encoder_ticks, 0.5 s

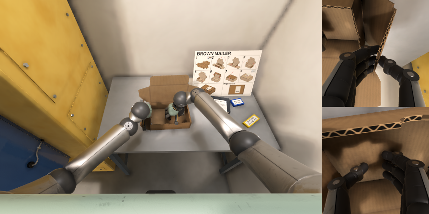R joints 37 11 -39 61 -58 -57 -2, 608 -77 874, 21 10 -97, -4 100 9, 26, tips 0 -23 145, 23 20 146, 0 21 146, -23 21 147. L joints 17 18 -46 100 13 -77 -52, 584 98 963, 56 7 -82, -7 100 3, 0, tips 0 14 143, 23 1 143, 0 -2 145, -23 -6 146. Torso joints 927. Base. Head 0 54. Camera 123 0 1644, 58 0 -81, 0 -100 0
2464,2171,1601,2744,1392,1401,2022,26,0,-23,145,23,20,146,0,21,146,-23,21,147,2241,2256,1525,3180,2198,1170,1460,0,0,14,143,23,1,143,0,-2,145,-23,-6,146,927,0,0,2048,2047,2667

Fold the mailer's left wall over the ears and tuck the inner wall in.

2458,2174,1571,2737,1442,1409,2005,28,0,-25,147,23,44,152,0,21,146,-23,21,147,2233,2245,1544,3185,2188,1170,1456,0,0,0,136,23,5,141,0,4,142,-23,7,140,926,0,0,2048,2046,2667
